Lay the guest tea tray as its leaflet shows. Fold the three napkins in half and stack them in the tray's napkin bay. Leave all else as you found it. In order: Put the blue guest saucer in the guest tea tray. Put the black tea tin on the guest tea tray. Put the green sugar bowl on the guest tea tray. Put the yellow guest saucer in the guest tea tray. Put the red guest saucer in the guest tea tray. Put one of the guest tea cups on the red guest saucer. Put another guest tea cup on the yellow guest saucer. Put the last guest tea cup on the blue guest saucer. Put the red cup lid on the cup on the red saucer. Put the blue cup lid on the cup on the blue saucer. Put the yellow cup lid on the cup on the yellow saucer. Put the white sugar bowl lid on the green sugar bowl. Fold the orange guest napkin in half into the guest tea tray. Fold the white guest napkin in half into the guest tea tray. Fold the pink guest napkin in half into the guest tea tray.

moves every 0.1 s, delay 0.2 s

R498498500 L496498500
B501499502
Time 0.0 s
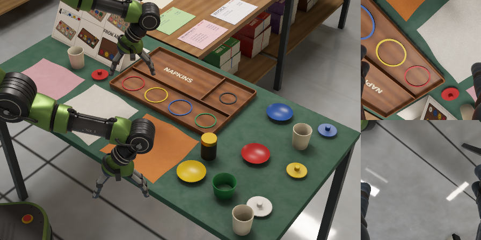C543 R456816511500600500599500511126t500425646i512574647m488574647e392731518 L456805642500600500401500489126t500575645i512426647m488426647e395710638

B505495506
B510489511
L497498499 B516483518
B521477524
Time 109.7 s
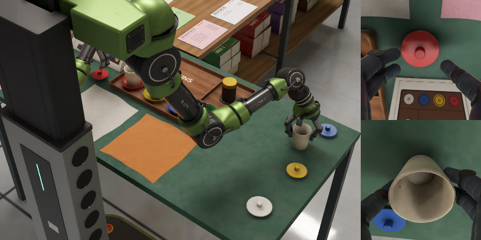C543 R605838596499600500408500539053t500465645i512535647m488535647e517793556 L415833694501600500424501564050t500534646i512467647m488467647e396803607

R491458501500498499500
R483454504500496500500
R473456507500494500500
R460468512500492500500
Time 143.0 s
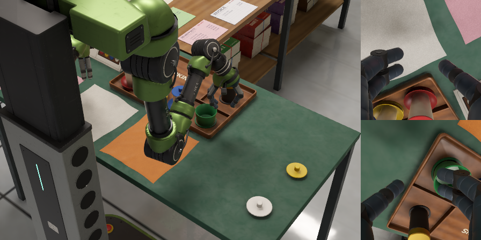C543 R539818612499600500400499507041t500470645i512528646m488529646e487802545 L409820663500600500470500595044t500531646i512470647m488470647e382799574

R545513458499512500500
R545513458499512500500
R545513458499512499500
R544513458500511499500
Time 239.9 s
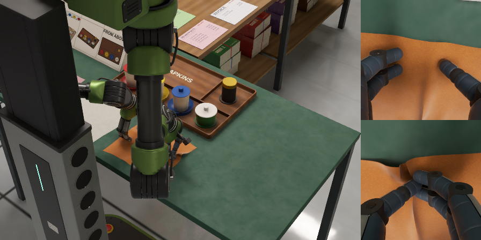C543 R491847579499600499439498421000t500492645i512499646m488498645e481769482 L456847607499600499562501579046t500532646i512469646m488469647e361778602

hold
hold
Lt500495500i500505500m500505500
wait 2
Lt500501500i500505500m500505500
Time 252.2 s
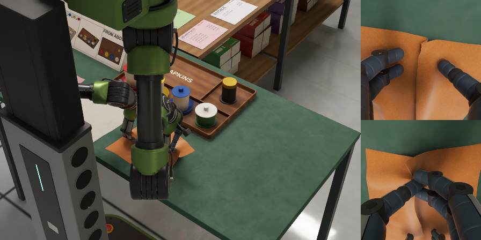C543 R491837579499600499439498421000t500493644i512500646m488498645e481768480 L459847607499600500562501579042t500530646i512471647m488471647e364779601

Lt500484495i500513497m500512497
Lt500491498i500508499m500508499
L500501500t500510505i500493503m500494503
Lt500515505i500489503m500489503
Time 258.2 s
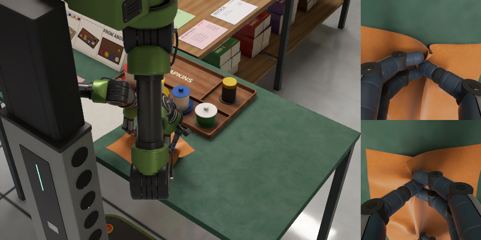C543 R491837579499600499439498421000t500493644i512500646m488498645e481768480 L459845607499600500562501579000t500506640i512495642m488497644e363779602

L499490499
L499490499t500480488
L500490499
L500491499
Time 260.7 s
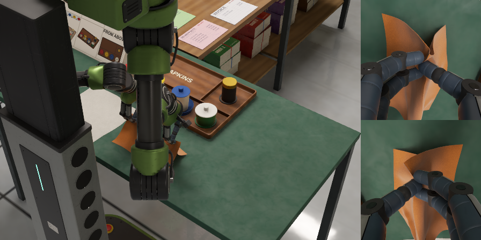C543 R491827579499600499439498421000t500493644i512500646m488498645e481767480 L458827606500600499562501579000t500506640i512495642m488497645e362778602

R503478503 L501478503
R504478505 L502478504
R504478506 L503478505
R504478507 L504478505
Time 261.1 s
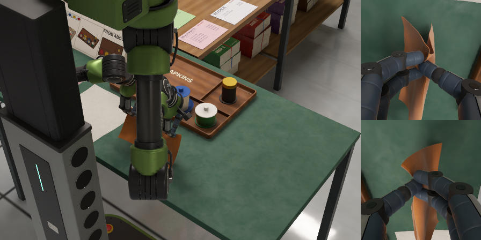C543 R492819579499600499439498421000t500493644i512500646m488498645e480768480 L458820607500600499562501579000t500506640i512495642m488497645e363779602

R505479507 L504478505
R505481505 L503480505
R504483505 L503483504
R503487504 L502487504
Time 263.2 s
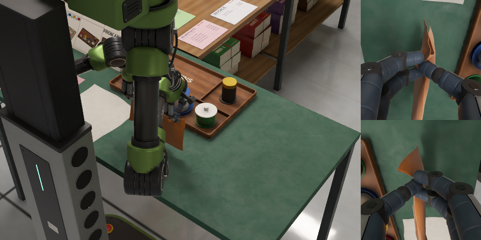C543 R495807583499600499439498421000t500493644i512500646m488498645e477772487 L460807610499600500562501579000t500506640i512495642m488497645e369780600

B501542500
B501553500
B501559500
B501560500
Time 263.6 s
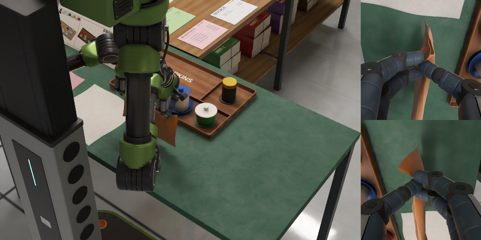C543 R486807590498600499439498421000t500493644i512500646m488498645e470772493 L451807617499600500562501579000t500506640i512495642m488497645e361780605

B501554500
B501544500
B500529500
B500514500
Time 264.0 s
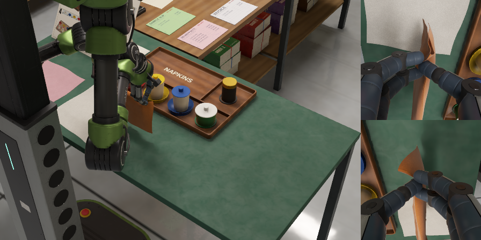C543 R465807606499600498439498421000t500493644i512500646m488498645e451772507 L431807633500600499562501579000t500506640i512495642m488497645e343780620

hold
hold
hold
hold
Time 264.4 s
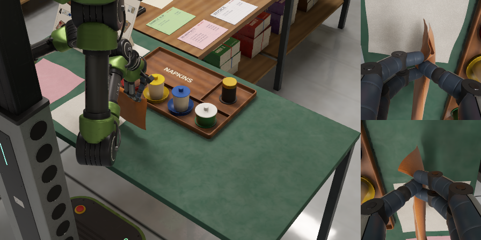C543 R462807608499600498439498421000t500493644i512500646m488498645e444772512 L428807635500600499562501579000t500506640i512495642m488497645e337781625

hold
L498500501
hold
hold
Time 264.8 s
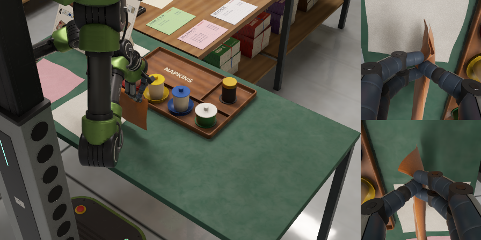C543 R462807608499600499439498421000t500493644i512500646m488498645e445772512 L428807635499600499562501579000t500506640i512495642m488497645e337780625

hold
hold
hold
hold
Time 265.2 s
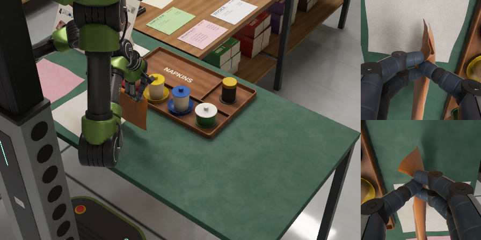C543 R462807608499600499439498421000t500493644i512500646m488498645e445772512 L428807635499600500562501579000t500506640i512495642m488497645e336780625

hold
R502496503 L501496503
R504492506 L503492506
R507486511 L506486511
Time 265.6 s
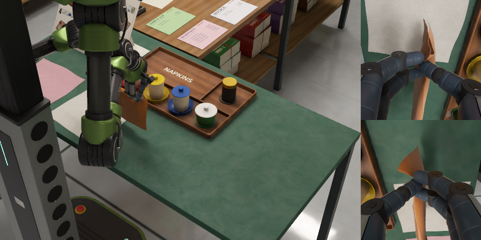C543 R462807608499600499439498421000t500493644i512500646m488498645e445772512 L428807635499600499562501579000t500506640i512495642m488497645e336780625

R509483514 L509483515
R511479518 L511479518
R512478520 L512477519
R512477522 L512476520
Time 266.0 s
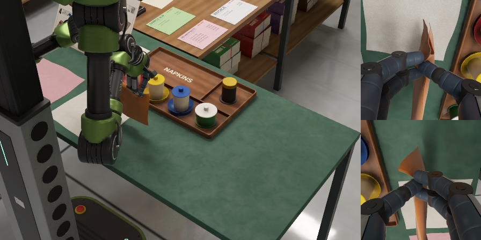C543 R464803612499600499439498421000t500493644i512500646m488498645e443774517 L430803639499600499562501579000t500506640i512495642m488497645e340781624

R513477522 L512475520
R513476521 L512475520
R513475520 L512475520
R513475520 L513476521
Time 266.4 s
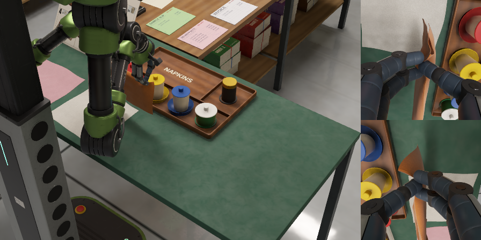C543 R468795619499600499439498421000t500493644i512500646m488498645e443779530 L434795645499600499561501579000t500506640i512495642m488497645e349783623

R514476521 L514478522
R515481522 L516482524
R517485524 L517486525
R519491525 L519490526
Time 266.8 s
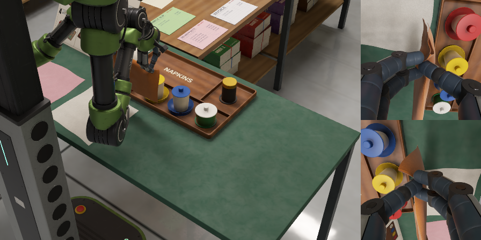C543 R473787626499600499439498421000t500493644i512500646m488498645e445782544 L439787653499600499562501579000t500506640i512495642m488497645e360783624

R520494526 L519494526
R520497526 L520497526
R520498526 L520499526
R520499526 L521499526
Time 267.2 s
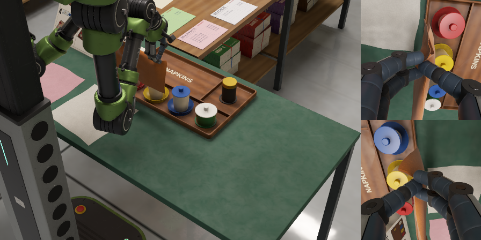C543 R479784635499600498439498421000t500493644i512500646m488498645e448783557 L445784662499600499561501579000t500506640i512495642m488497645e370783627

R521499526 L520499526
R521500526 L520499526
R521500526 L520499526
R520499526 L521499527
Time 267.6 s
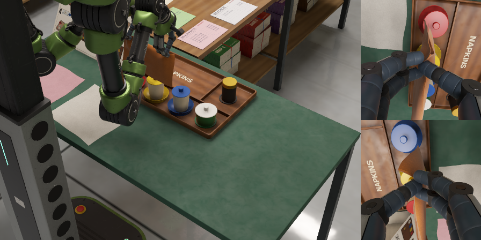C543 R486784644499600498439498421000t500493644i512500646m488498645e452783567 L452784670499600499562501579000t500506640i512495642m488497645e378782631

R520499527 L520500526
R521499526 L520500526
R521500526 L520499526
R520501526 L520500526
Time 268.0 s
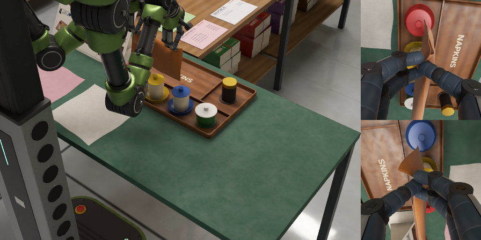C543 R493784653498600498439498421000t500493644i512500646m488498645e456781576 L459784679499600499562501579000t500506640i512495642m488497645e385780635

R519504525 L520503525
R517511522 L517511522
R514519517 L513519518
R508526510 L508527511
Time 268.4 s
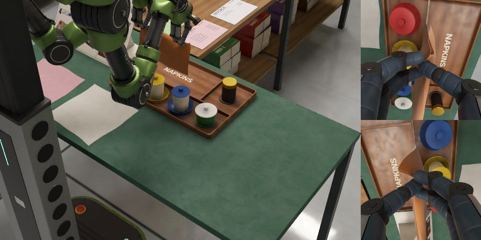C543 R500785662498600498439498421000t500493644i512500646m488498645e460779584 L466785688499600499562501579000t500506640i512495642m488497645e391777640

R503530505 L503531505
R500532501 L500533501
R499534499 L499533499
R499534499 L499534499
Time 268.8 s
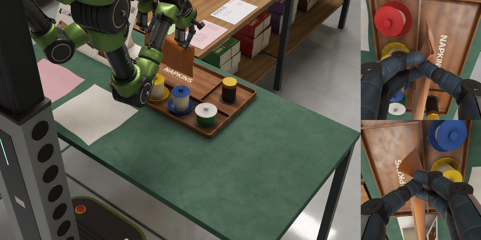C543 R503794666498600498439498421000t500493644i512500646m488498645e461779584 L469794692499600499562501579000t500506640i512495642m488497645e391777641

R500534499 L499533499
R500531500 L499531500
R500526500 L499526500
R499520499 L499520500
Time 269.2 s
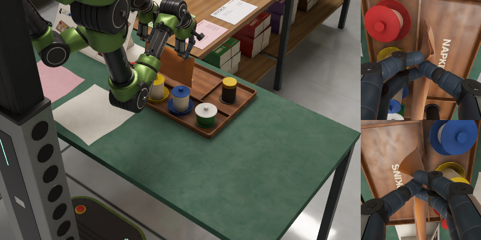C543 R503805666499600498439498421000t500493644i512500646m488498645e459780580 L469805692499600499562501579000t500506640i512495642m488497645e388778639

R499514499 L499515499
R499508499
hold
hold
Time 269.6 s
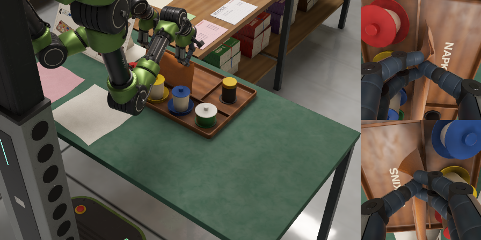C543 R503812666499600498439498421000t500493644i512500646m488498645e458781578 L469812692499600499561501579000t500506640i512495642m488497645e385779638

hold
R499499499
hold
hold
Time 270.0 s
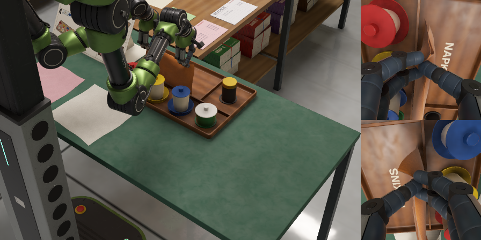C543 R503813666499600499439498421000t500493644i512500646m488498645e458781577 L469812692499600500562501579000t500506640i512495642m488497645e385779638

hold
R499499499 L498499499
hold
hold
R499499499
hold
R499499499
hold
R499499499
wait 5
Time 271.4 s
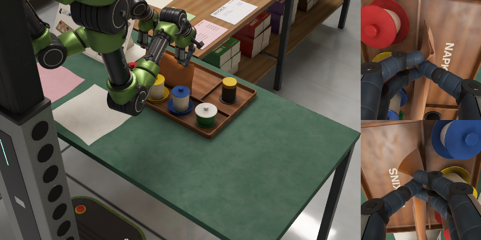C543 R503812665499600499439498421000t500493644i512500646m488498645e458781577 L468812692499600500562501579000t500506640i512495642m488497645e385779638

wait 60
R499501500 L500501500
R500504500 L500504500
R500507501 L501507502
R502510503 L501510503
R503511505 L503511505
R505511507 L504511506
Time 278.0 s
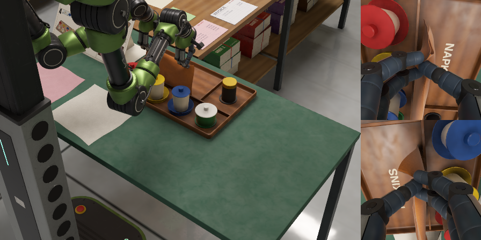C543 R503814666499600498439498421000t500493644i512500646m488498645e458781577 L469814692499600499562501579000t500506640i512495642m488497645e385779638

R506510507 L506511507
R506510508 L506510508
R506510508 L506510508
R506510508 L506510508
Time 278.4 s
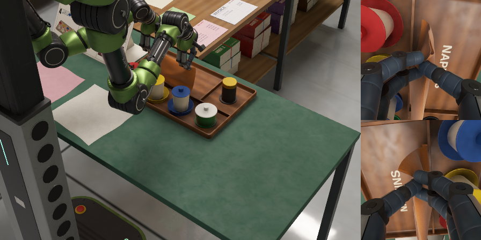C543 R505818668499600498439498421000t500493644i512500646m488497645e458781578 L470818695499600499562501579000t500506640i512495642m488497645e386779639

R506510508 L506510508
R506510508 L507510508
R507510508 L506510508
R507510508 L506510508
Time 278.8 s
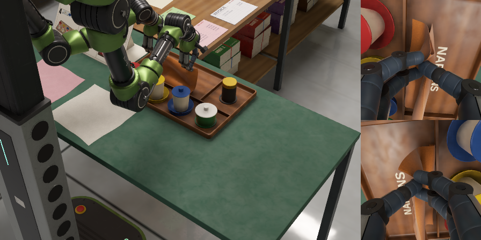C543 R507821671499600498439498421000t500493644i512500646m488497645e460780581 L473821698499600499562501579000t500506640i512495642m488497645e388778640

R507510508 L506510509
R506510508 L506510509
R506510508 L506510509
R506510508 L506510508
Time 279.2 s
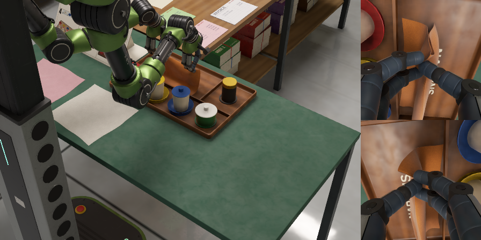C543 R509825674499600498439498421000t500493644i512500646m488497645e461779583 L475825701499600499562501579000t500506640i512495642m488497645e390777642

R506510508 L506510508
R506509508 L507510508
R506510508 L506510508
R506510508 L507510508
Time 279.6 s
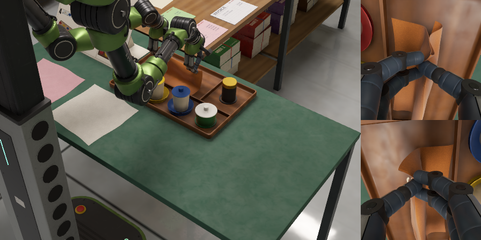C543 R512829677499600498439498421000t500493644i512500646m488497645e463778586 L477829704499600499562501579000t500506640i512495642m488497645e393775644

R507510508 L506510508
R507510508 L506510508
R506510508 L506510508
R506510508 L506510509
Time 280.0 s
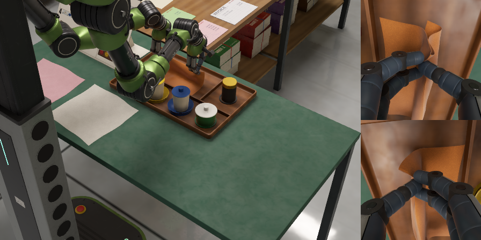C543 R514832680499600498439498421000t500493644i512500646m488497645e464777589 L480832706499600499562501579000t500506640i512495642m488497645e396774646

R506510509 L506510509
R506510508 L506510509
R507509509 L507509509
R507508509 L506509508
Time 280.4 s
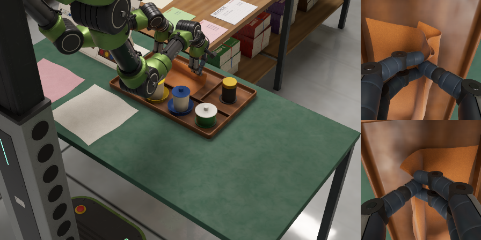C543 R516836683499600498439498421000t500493644i512500646m488497645e466775592 L482836710499600499562501579000t500506640i512495642m488497645e399772649

R507508509 L507508509
R508507509 L507508509
R508507509 L508507510
R508506510 L508506510
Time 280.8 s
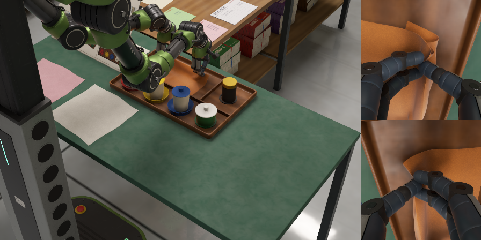C543 R519839686499600498439498421000t500493644i512500646m488497645e468773596 L484839713499600499562501579000t500506640i512495642m488497645e402769651

R507506509 L508505510
R506505508 L506504508
R504503506 L504503506
R503502504 L502502504
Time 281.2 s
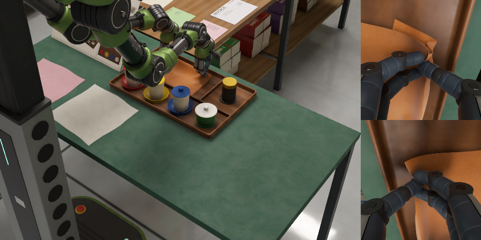C543 R521842689499600498439498421000t500493644i512500646m488497645e471770600 L487842716499600499562501579000t500506640i512495642m488497645e406766655

hold
hold
hold
hold
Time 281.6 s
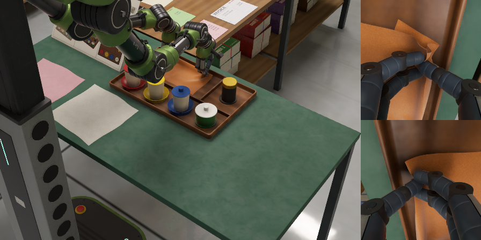C543 R523843691499600498439498421000t500493644i512500646m488497645e472768603 L488843718499600499562501579000t500506640i512495642m488497645e409763657

hold
R500496500 L500496500
R500492501 L500492501
R502486503 L501486502
R502481503 L502482503
R503478504 L502478503
R503476504 L502476503
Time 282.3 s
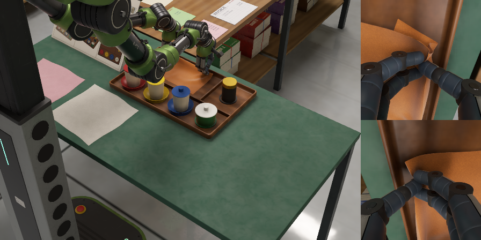C543 R523841691499600499439498421000t500493644i512500646m488497645e473768603 L489841718499600500562501579000t500506640i512495642m488497645e409763657

R503475504 L502475503
R502474503 L502475503
R501474502 L501474502
R501474501 L501474501
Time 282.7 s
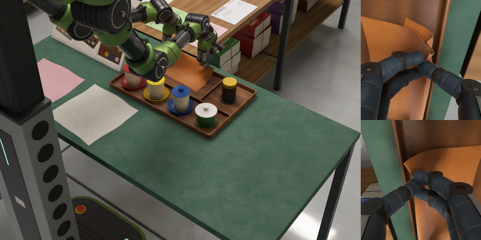C543 R524834693499600499439498421000t500493644i512500646m488497645e473768604 L490834719499600500562501579000t500506640i512495642m488497645e408763657

R500474500 L500474500
R500474500 L499474500
R499474500 L499474500
R499474500 L499474500
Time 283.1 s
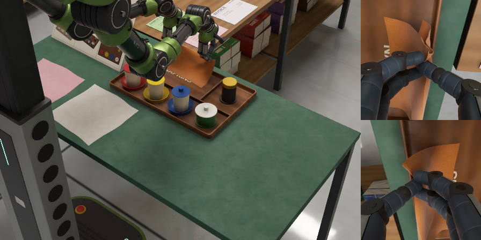C543 R525825694499600499439498421000t500493644i512500646m488497645e473767604 L490826720499600500562501579000t500506640i512495642m488497645e408763657

R499476499 L499476499
R499479499 L499479499
R499484499 L499484499
R499489499 L499488499
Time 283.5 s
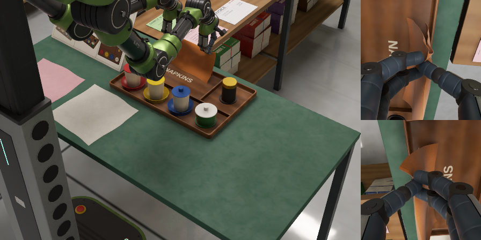C543 R525817694499600499439498421000t500493644i512500646m488497645e473767604 L490817720499600500562501579000t500506640i512495642m488497645e408763657

R499493499
hold
hold
hold
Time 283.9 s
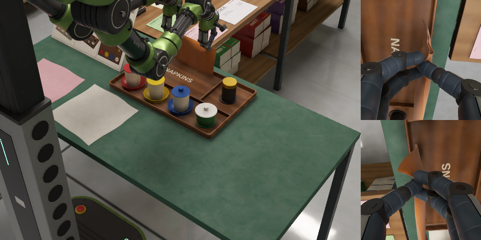C543 R525813694499600499439498421000t500493644i512500646m488497645e474767605 L490813720499600500562501579000t500506640i512495642m488497645e408763657

hold
hold
hold
hold
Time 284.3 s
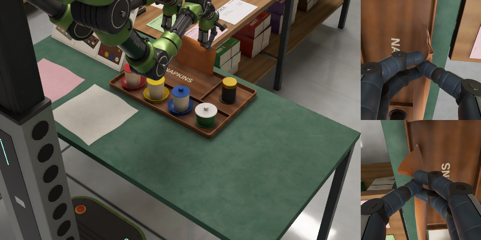C543 R525813694499600499439498421000t500493644i512500646m488497645e474767605 L490813720499600500562501579000t500506640i512495642m488497645e408763657

hold
hold
hold
hold
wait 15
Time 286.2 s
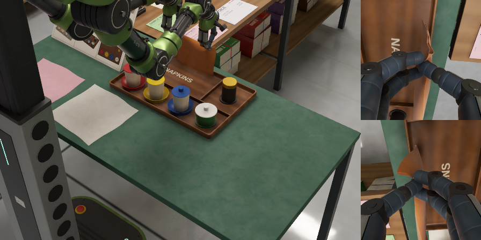C543 R525813694499600499439498421000t500493644i512500646m488497645e474767605 L490813720499600500562501579000t500506640i512495642m488497645e408763657

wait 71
R498500498 L498500498
R497501496 L497501496
R495503493 L494503494
R493504491 L493504492
R492506490 L492506491
R492508490 L492508490
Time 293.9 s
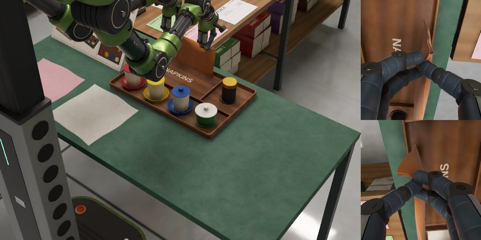C543 R524814693499600498439498421000t500493644i512500646m488497645e473768604 L489814719499600500562501579000t500506640i512495642m488497645e408764657

R492510490 L492510490
R493510491 L492510490
R493511491 L492511491
R492511491 L492511491
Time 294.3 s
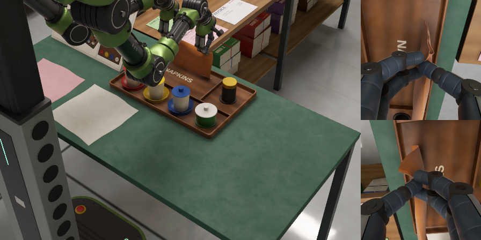C543 R521816690499600499439498421000t500493644i512500646m488497645e471770600 L487816716499600500561501579000t500506640i512495642m488497645e405767654

R492511490 L493510491
R492511490 L492511490
R493511490 L492511490
R493510491 L492511491
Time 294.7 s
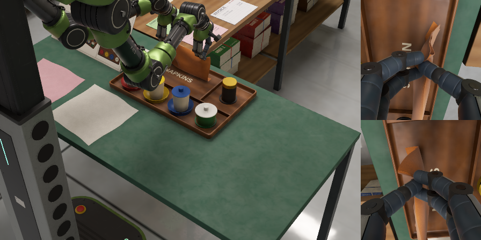C543 R519820687499600499439498421000t500493644i512500646m488497645e469772597 L485820713499600500562501579000t500506640i512495642m488497645e402769652

R493511491 L492511491
R492511491 L493510491
R492511491 L493510491
R492511490 L492511491
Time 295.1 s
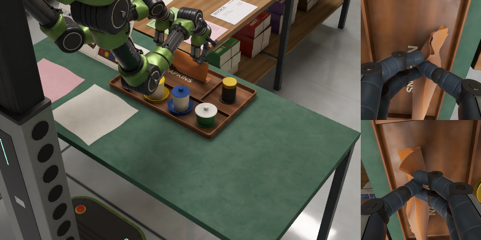C543 R517824684499600499439498421000t500493644i512500646m488497645e467774594 L483824710499600500562501579000t500506640i512495642m488497645e400771650

R493510491 L492511491
R493511491 L492511491
R492511491 L492511491
R492511491 L492511491
